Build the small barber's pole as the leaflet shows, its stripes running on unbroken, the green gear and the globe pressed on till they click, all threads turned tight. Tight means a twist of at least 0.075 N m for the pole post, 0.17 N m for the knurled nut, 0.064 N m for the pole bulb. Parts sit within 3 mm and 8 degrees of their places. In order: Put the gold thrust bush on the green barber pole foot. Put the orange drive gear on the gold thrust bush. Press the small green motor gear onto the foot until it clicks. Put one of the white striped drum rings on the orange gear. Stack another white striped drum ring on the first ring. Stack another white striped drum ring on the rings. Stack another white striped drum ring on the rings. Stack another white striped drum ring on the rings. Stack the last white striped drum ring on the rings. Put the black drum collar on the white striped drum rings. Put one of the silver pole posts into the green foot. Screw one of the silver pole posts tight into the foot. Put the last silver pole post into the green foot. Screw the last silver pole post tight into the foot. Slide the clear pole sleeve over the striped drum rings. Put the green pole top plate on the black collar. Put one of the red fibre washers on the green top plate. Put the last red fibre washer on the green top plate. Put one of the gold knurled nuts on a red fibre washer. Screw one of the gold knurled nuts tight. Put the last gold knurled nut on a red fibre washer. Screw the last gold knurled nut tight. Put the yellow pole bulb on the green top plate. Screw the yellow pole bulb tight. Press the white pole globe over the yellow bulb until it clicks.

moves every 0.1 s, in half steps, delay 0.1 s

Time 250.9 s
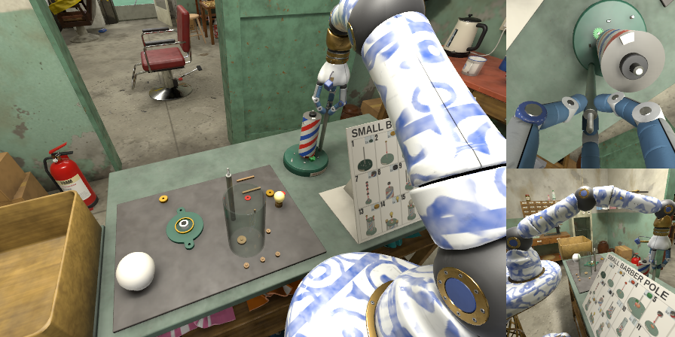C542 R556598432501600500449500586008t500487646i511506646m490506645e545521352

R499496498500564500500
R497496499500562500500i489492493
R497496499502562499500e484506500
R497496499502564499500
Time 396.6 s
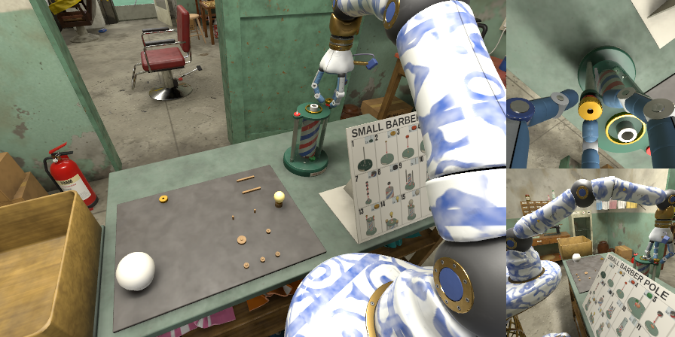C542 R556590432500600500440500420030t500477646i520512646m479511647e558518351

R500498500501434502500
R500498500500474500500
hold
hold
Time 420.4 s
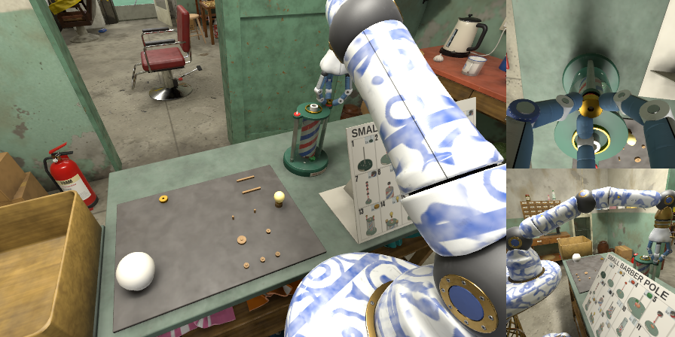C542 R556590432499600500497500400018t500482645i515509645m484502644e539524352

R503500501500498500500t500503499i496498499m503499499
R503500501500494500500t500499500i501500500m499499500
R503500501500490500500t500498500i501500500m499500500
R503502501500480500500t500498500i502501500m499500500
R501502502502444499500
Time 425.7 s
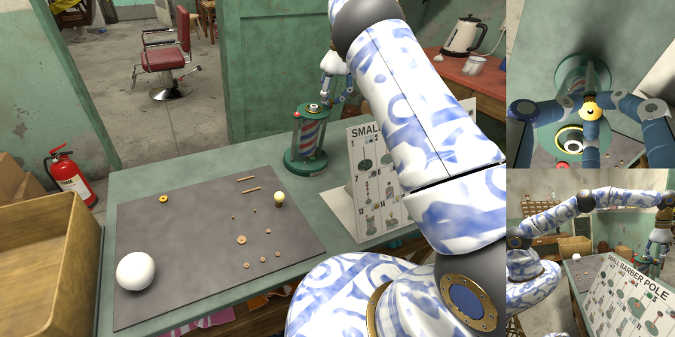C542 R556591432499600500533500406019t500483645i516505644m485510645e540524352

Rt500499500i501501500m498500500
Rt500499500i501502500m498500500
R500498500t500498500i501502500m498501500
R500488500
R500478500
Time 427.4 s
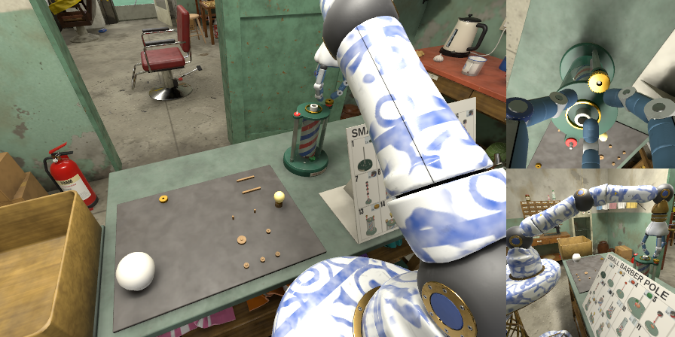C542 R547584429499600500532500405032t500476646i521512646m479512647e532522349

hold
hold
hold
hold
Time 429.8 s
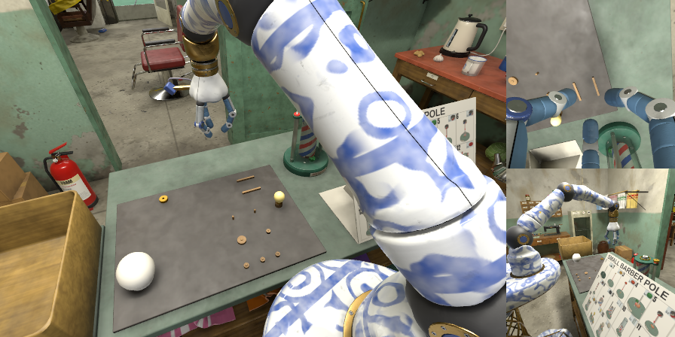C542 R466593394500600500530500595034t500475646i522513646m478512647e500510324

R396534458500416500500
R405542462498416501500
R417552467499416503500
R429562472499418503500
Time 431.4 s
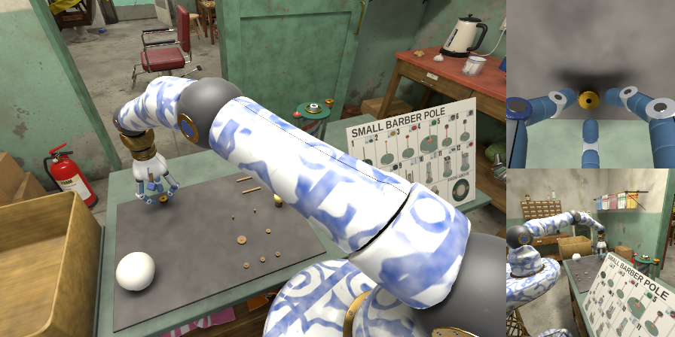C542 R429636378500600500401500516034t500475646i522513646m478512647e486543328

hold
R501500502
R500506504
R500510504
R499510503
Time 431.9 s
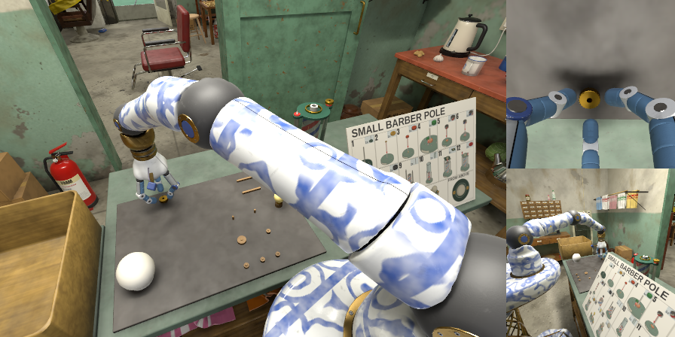C542 R429637379500600500401500516034t500475646i522513646m478512647e485545329

R500510500
R500512500
R500512500
R500510500
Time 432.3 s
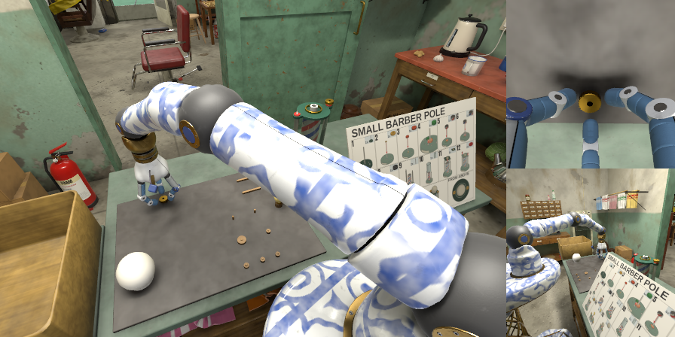C542 R429640379500600500401500516034t500475646i522513646m478512647e485547329

R500510500
R500510500
R500500500
hold
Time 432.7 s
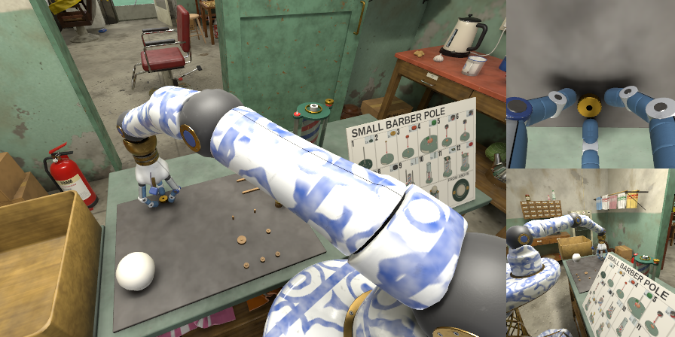C542 R429641379500600500401500516034t500475646i522512646m478512646e485548329

Rm499501501
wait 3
Rt500501500i499499500m502499500
R502500499t500507500i494496500m504498500
Rt500509500i492495500
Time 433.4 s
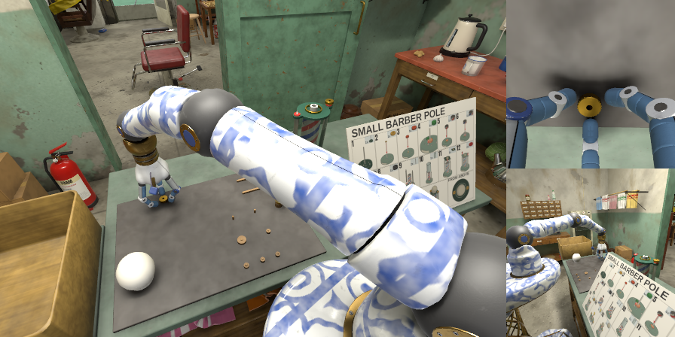C542 R429641379500600500401500516033t500475646i522512646m479512647e485547329

Rt500504500i496498500m504498500
R500500500t500504500i496498500m504497500
Rt500499500i501500500m504497500
Rt500505498i494496497m505497497
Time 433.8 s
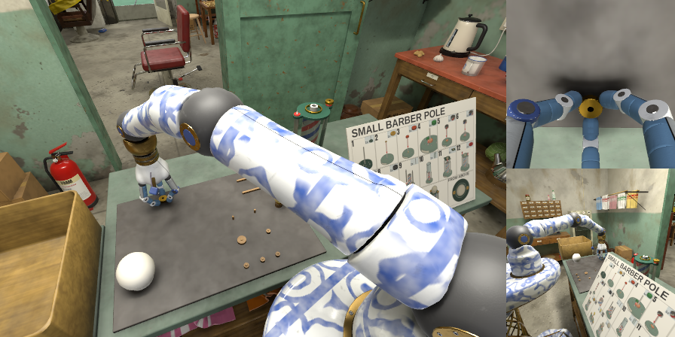C542 R429641379500600500401500516022t500481647i516510647m483510647e485547329

Rt500509496i488493494m511494494
Rt500511495i486492492m511494493
Ri487493493
Ri488493494
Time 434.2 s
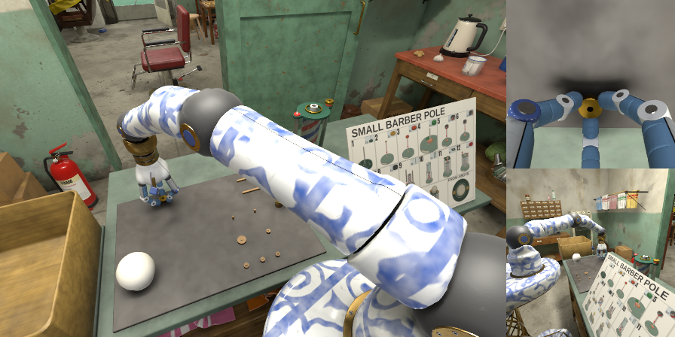C542 R429641379500600500401500516018t500482646i515509646m485509645e485547329

Rm510494495
Ri489492494
hold
hold
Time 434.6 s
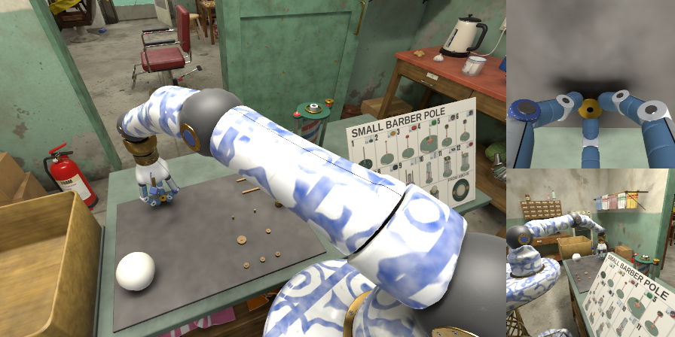C542 R429641379500600500401500516018t500482646i514509646m485509645e485547329

R503478501500494500500
R511454503500486500500
R542436514500474500500
R573430527498464501500
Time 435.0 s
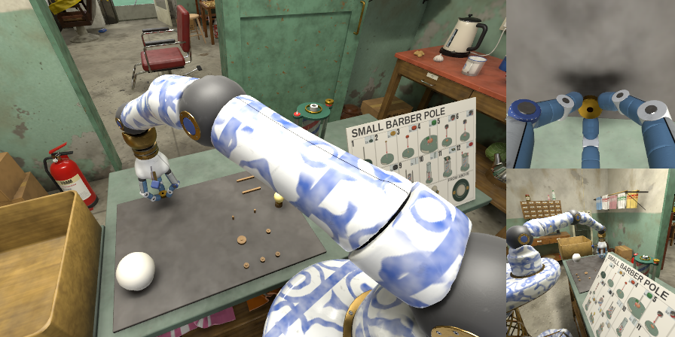C542 R432633380500600500400500505018t500482646i515509646m485509645e488539330

R598432536498458501500t500511495i488491493
R609438539499456498500t500512494i486490492m512492493
R609444539499456498500t500514493i485489490m514491492
R611446538497456499500i484488490m515491491
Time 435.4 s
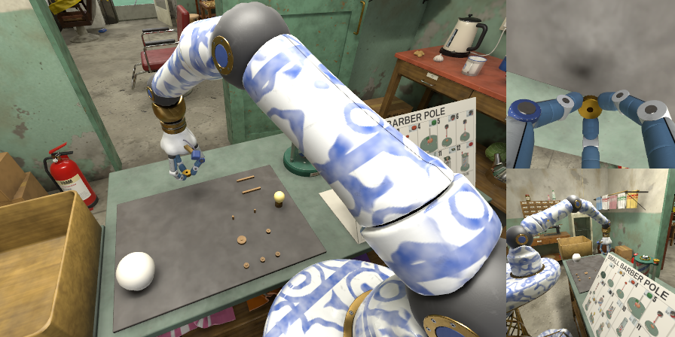C542 R454619389500600500404500473018t500483646i514509646m485509645e503520334

R612446540497456499500t500514493
R609446539499456498500m515491492
R607446538499456498500
R608446537500456500500
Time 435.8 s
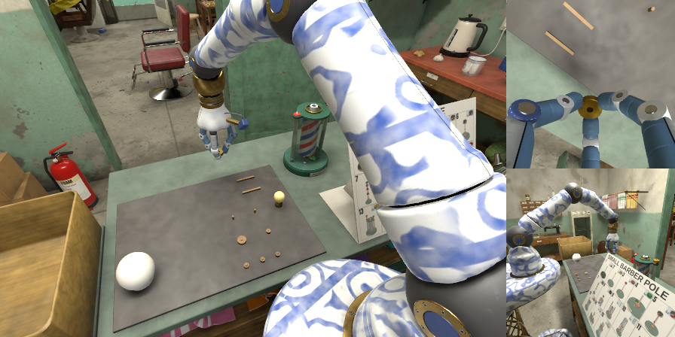C542 R478607398500600500418500443018t500483646i514508645m485509645e519510336

R611446538500456500500
R609446539497456499500
R608446540497456499500i485489491m512489492
R608446542500456500500
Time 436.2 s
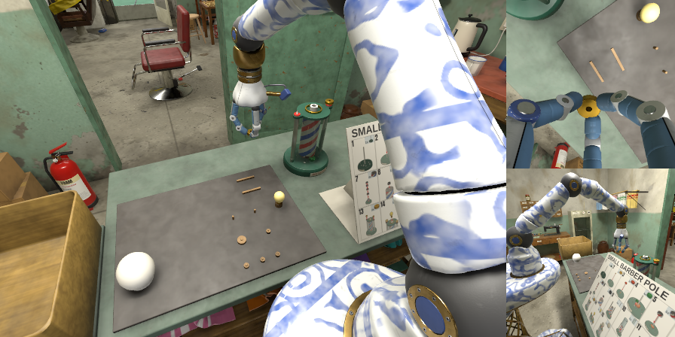C542 R502596407500600500441499419017t500482646i513508645m487510645e534505338

R608446540500456500500
R607448538500456500500
R584462530500466500500i487489492m511487493
R559476521500476500500
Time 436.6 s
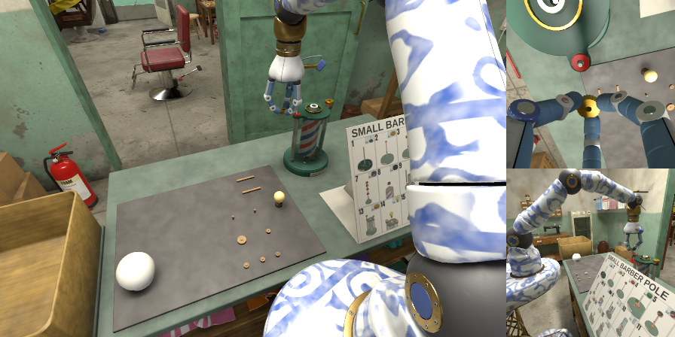C542 R523585415499600500467500405017t500482646i513508645m486510645e546505339

R532488513499486498500t500514494i490490494m508488495
R514496506499494498500t500512495i494492496m506491496
hold
R500500500502500499500t500513494
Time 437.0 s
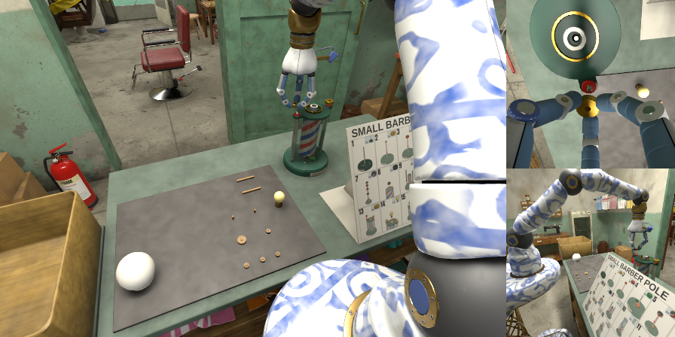C542 R528584417500600499474499403018t500481647i513508645m485508646e548506340

hold
hold
hold
R502502499t500514493i495492496m506491495
R504506498
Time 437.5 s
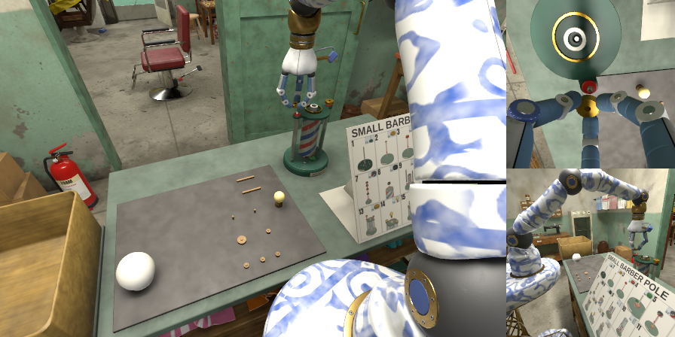C542 R528584417500600500474500403018t500481647i513508645m485508646e547505339

R504508500
R504508500
R504508500
R504508500
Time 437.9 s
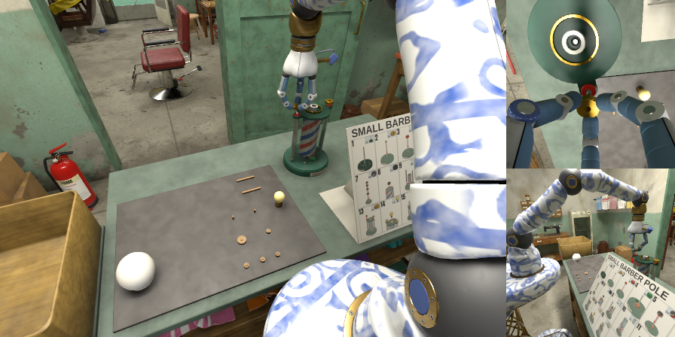C542 R529586417500600500474500403018t500481646i513508645m485509645e548506340

R503508501
R502510499
R502510499
R500498500i495491496m506490495
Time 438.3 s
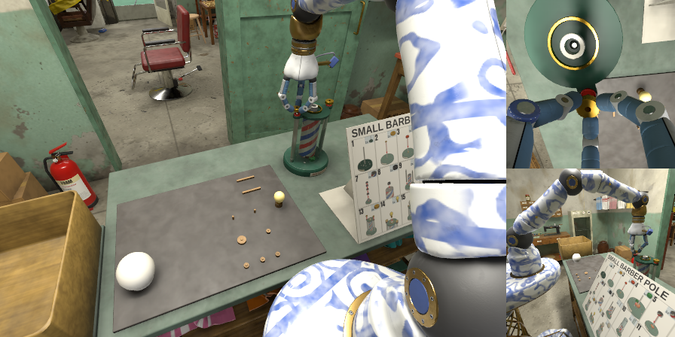C542 R529587417500600500474500403018t500481646i513508645m485509645e548506340

Rt500514493i494491496m507489495
Rt500515493
hold
hold
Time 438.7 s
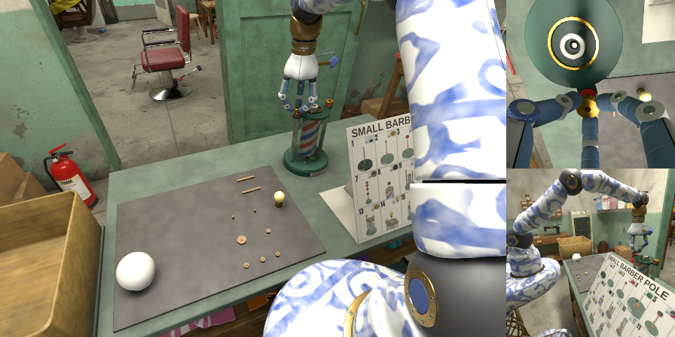C542 R529587417500600500474500403018t500481646i513508645m485508645e548506340

R500500500
Rt500513494i497491497m505491497
R500496500
R500492500t500514493
R497486499
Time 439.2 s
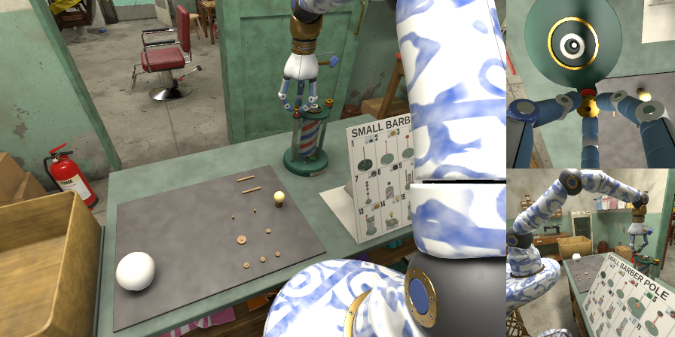C542 R529586417500600500474500403018t500481646i513507646m485508646e548506340

R496482500
R493486499
R493494499
hold
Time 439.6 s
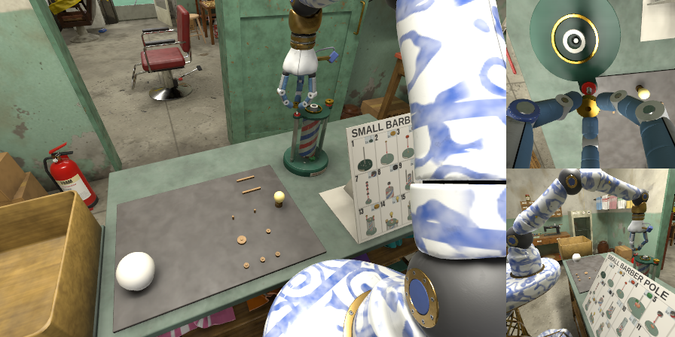C542 R528584417500600500474500403018t500481646i513507646m484508646e548505339

R497498499
hold
hold
hold
hold
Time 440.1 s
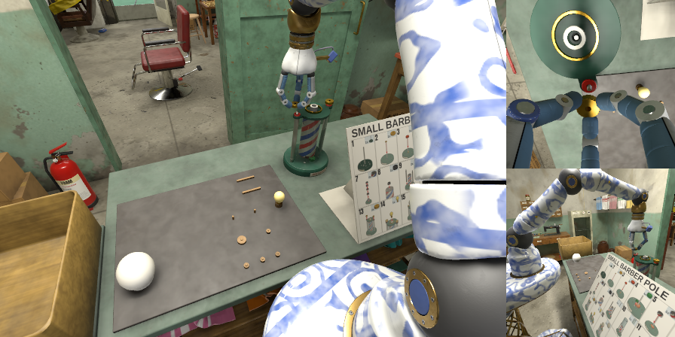C542 R528584417500600500474500403018t500481646i513507646m484508646e547505339

R503504501t500515493m506491496
R505508502
R507508501
R506508499
R504508500
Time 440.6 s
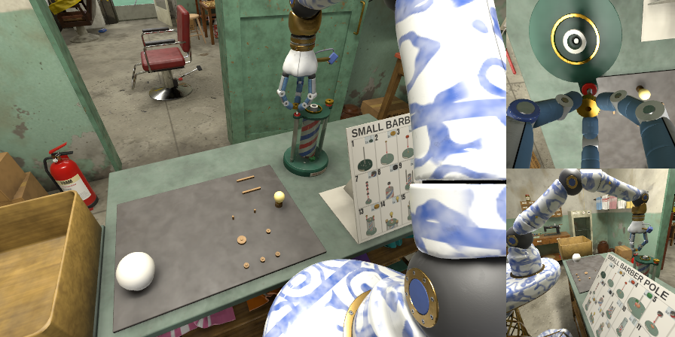C542 R529585417500600500474500403018t500481646i514507646m485508646e548506340

R505508502
R505508502
R503508501
R500510500
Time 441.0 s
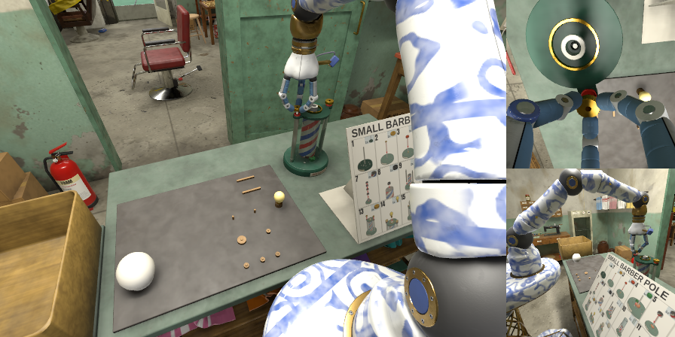C542 R530587417500600500474500403018t500481646i513507646m485508646e548506340

R500500500m507490495
Rt500516492i493491495m509489493
Rt500517491m509488493
Rt500514493i491497496m513487492
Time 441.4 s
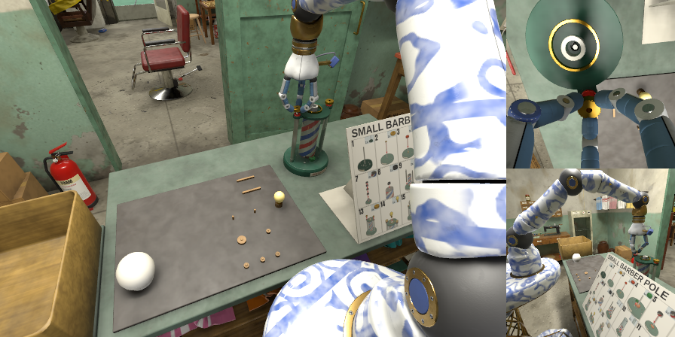C542 R530587417500600500474500403017t500484645i514503645m482509646e548506340

Rm514486491
hold
Rt499512494i493498497
R500496500t499510495i495500498m513488492
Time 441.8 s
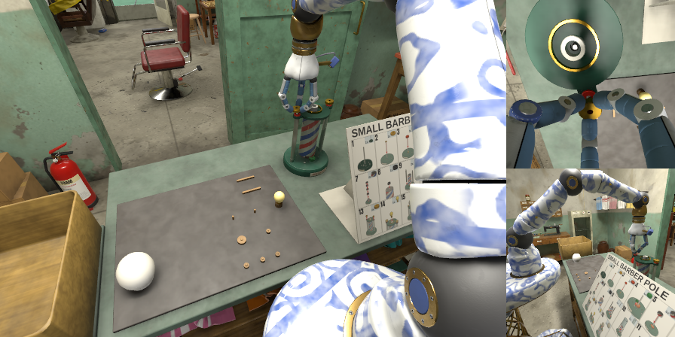C542 R530587417500600500474500403017t500485645i514504645m481509647e548506340

R500492500i494500498
R497488499t499510495
R495482498i494500498
R492484498t499509496m514488491
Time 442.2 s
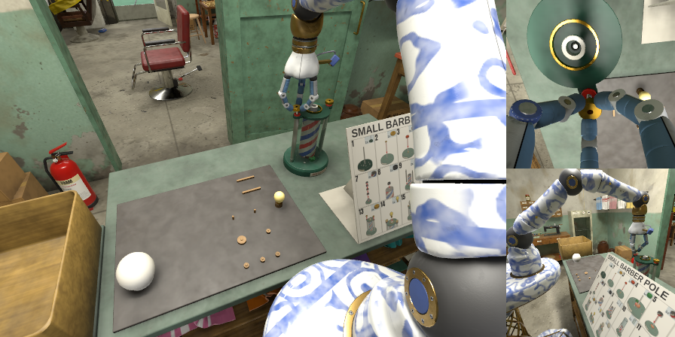C542 R529585417500600500474500403017t500485644i513505645m481509647e548506340

R492490498499500503500
R493496499
Rt499509496i494500498m516488491
hold
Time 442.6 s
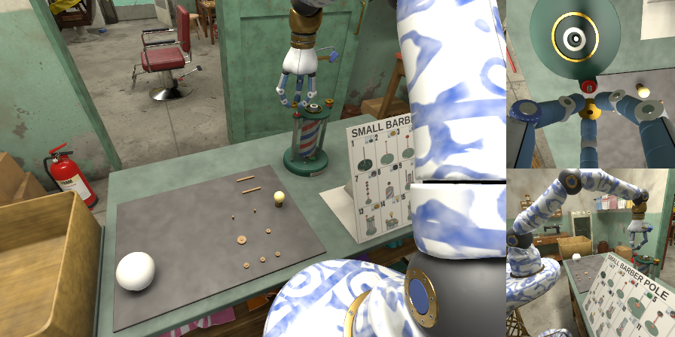C542 R528584417499600500474500403017t500485645i513506645m481508646e548505339

hold
hold
R502500499
R505504502t499508496i493501497m517488490
R508506502
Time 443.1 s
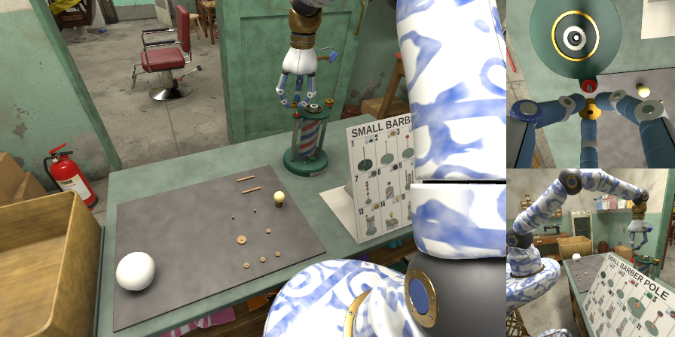C542 R528584417499600500474499403017t500485645i513506645m481508647e548506340

R510506502
R510506502t499508497i493501498m516489491
R508506502
R508506502
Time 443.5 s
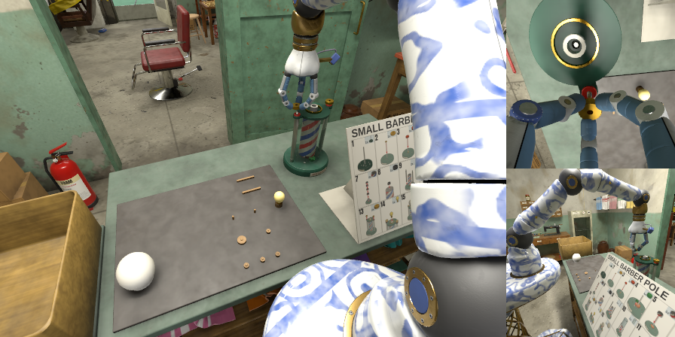C542 R530585417499600500474499403017t500485645i513507645m481509647e549506340

R507508501t499507496m518489490
R504510500
R500510500
R500510500
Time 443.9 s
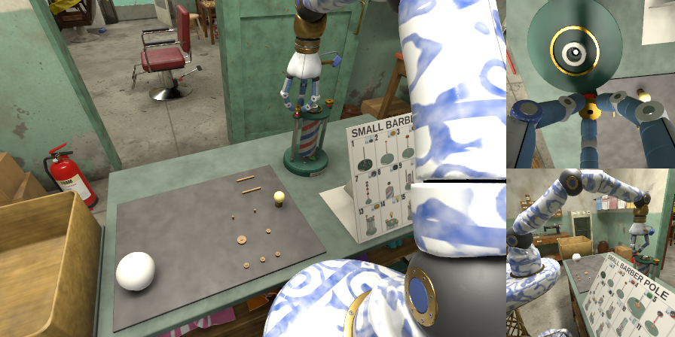C542 R531587418499600500474499403017t500485645i513508645m481509646e549507341

R500500500t499508496i491499496
Rt499509496i490499496m518489490
Rt499509496
Rt499509496
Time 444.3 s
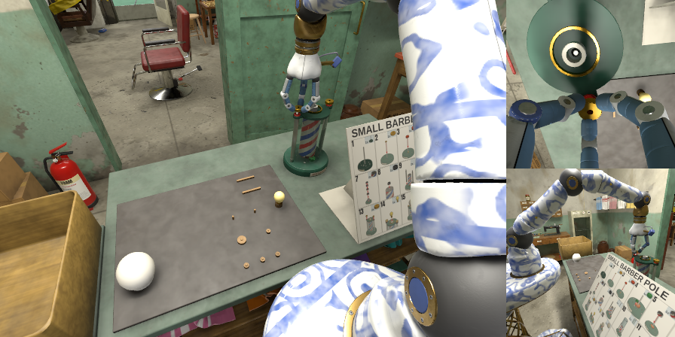C542 R531587418499600500474499403017t500485645i513508645m481509646e549507341

Rt499509496m518490490
Rt499509496
Rt499507497i492500497m516491491
R500496500t499506497
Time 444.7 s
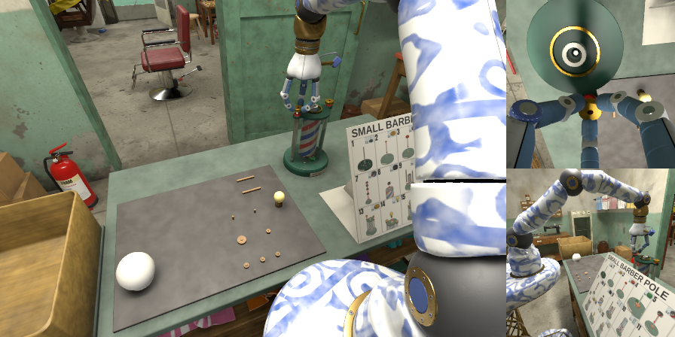C542 R531587418499600500474500403017t500485645i513508645m482509646e549507341

R500490500t499506498i492501497m517490491
R495486498t499506498m518489490
R486484496501500497500
R484486495
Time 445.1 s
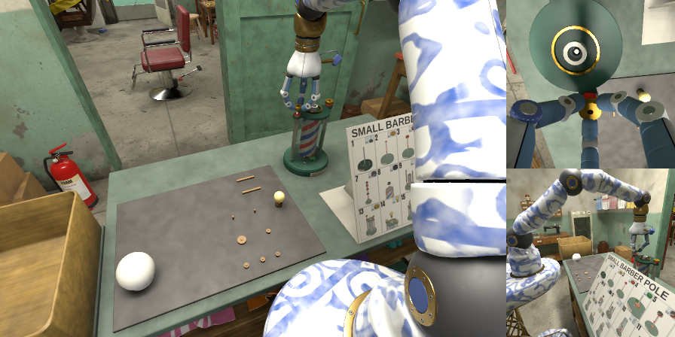C542 R530585418499600500474500403018t500485645i513508646m482509646e548506340

R486492496
R492496498
hold
hold
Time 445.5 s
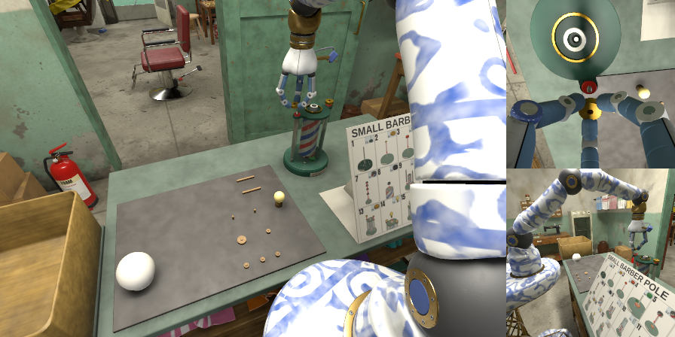C542 R528584417500600500474500403018t500485645i513508646m482509646e547505339

hold
Rt499506497i492500497m519490490
R503502501
R506506503
R509506504
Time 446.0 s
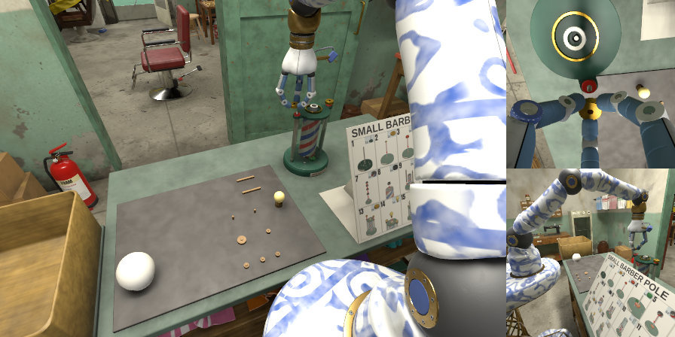C542 R528584417500600500474500403018t500485645i513508646m482510646e548506340

R508506502
R507506501
R507506501
R507508501
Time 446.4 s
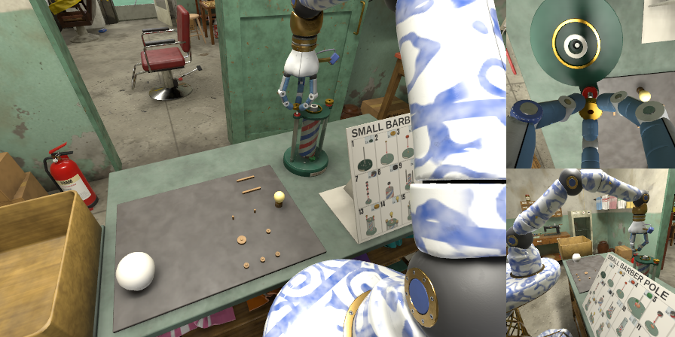C542 R530585418500600500474500403018t500485645i513508646m482510646e548506340

R505510502
R503510501t499505498m519490490
R500510500
R500510500
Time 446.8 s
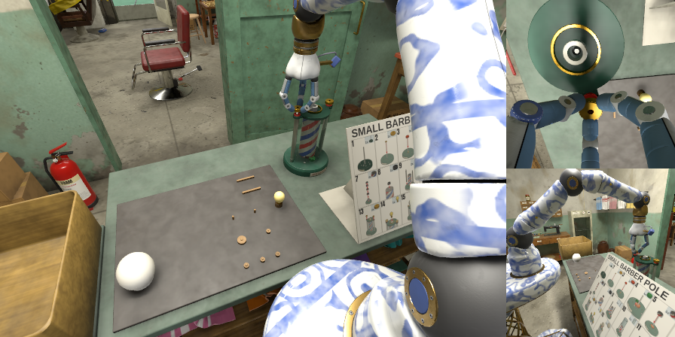C542 R531588418500600500474500403018t500485645i513508646m482510646e549507341

R500508500
Rt499506497i490499496m518491490
R500498500t499508496i487498494m519490489
Rt499508496
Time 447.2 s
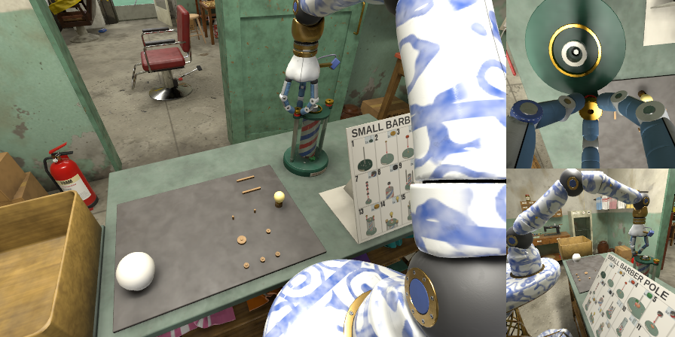C542 R531588418500600500474500403018t500485645i513508646m483510646e549507341

R500500500t499508496
Rt499508496m518491490
Rt499508496
Rt499508496
R499500498500514500500t499505498i490500496m516492492
R499500498500536500500t499505498
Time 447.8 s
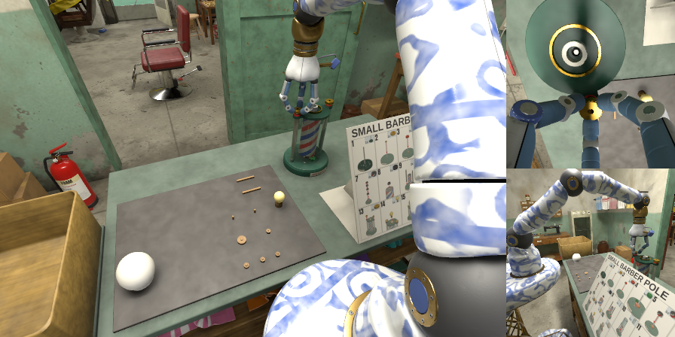C542 R531588418500600500470500405018t500485645i513508646m483510646e549507341

R500500496500562500500t499505498m517490491
R499500494501592497500t499505497m518490490
R499500494501608497500t499507497i489500495m519489489
R497500495500614500500t499509496i487499494m520489488
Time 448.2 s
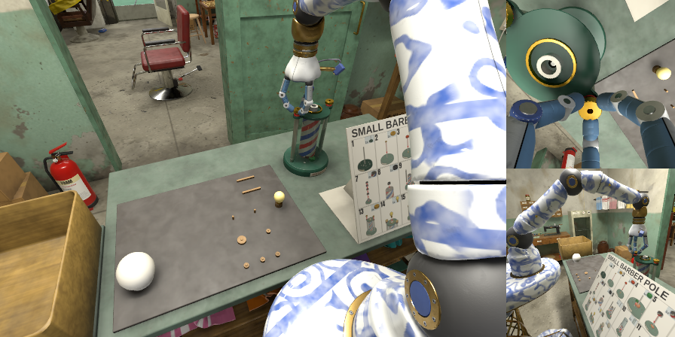C542 R530588417501600500420501440018t500484646i513508646m483510645e545505339

R497500495500614500500t499511495i485498493m521489487
R496498493500616500500t499511495i485497493m521489488
R494498494502616499500t499511495m520489488
R493498495500616500500t499511495
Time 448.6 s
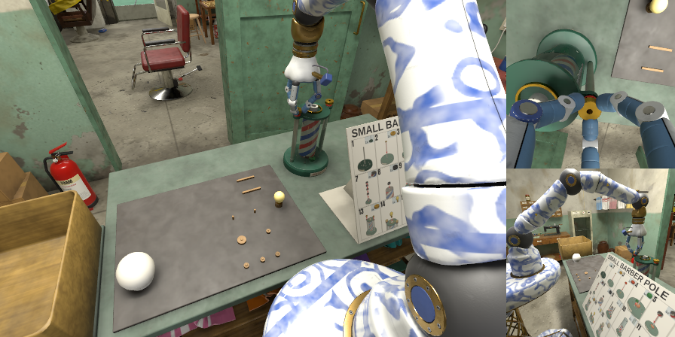C542 R530589417500600501402500522017t500484645i512508645m482510646e540504338

R493498495500614500500t499510495
R492498498500614500500t499510495
R490498498500616500500t499510495m522490488
R491498500500616500500t498510495
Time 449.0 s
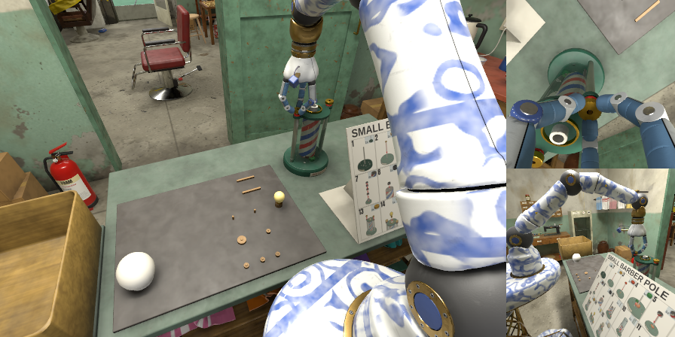C542 R529589417500600500453500589017t500485645i512509645m482510646e535505338

R492498502500614500500t498510495
R492498502500614500500t498509496
R493498504500614500500t498509496i487496494
R494498506502614499500t498509496
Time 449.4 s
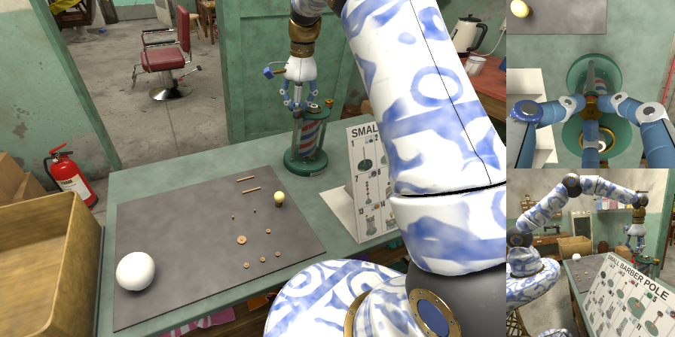C542 R528589417500600500536500593017t500485645i512509646m482511646e530507338

R494498506503616501500t498509495
R497498506503616501500t498509495i486496493
R497498506503616501500t498509496
R498498505502616499500t498508496
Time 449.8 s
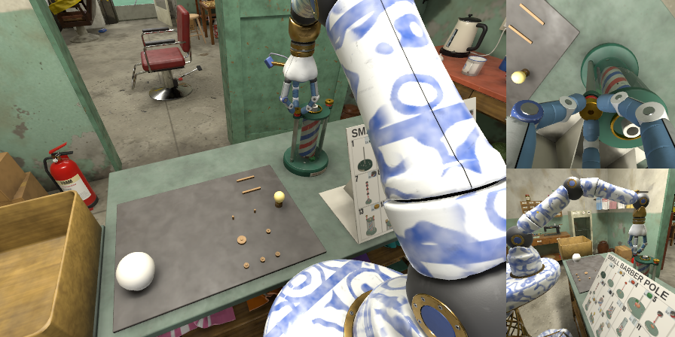C542 R529589418500600500594500533017t500486645i512509646m482511646e526509339

R501496506500616500500t498508496
R501496506500614500500t498508496
R502496504502614499500t498508496
R504496503504614498500t498508496
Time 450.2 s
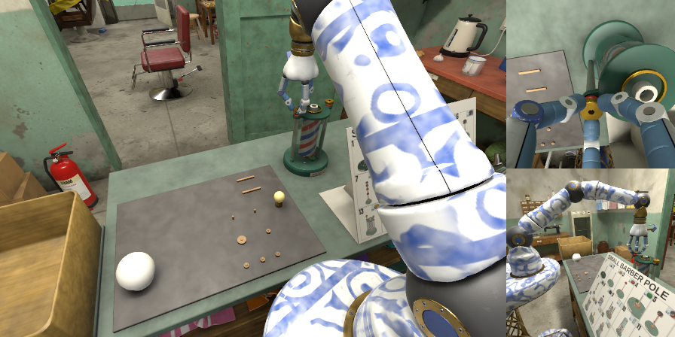C542 R529589419500600499586499450018t500486645i512509646m483512646e522512339

R503496501503614501500t498508496
R504496500503614501500t498508496m521487488
R504496500502590499500t498508496i485496492m521487487
R502496499500544500500t498508496
